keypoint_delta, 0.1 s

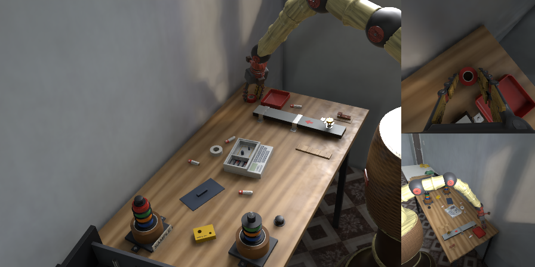R 120 1051 1612, -14 93 33, 92 0 39, 52. Base. Camera 1082, -7 61 79, 99 11 0

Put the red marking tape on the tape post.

R500500500509500504490500496 B500500500
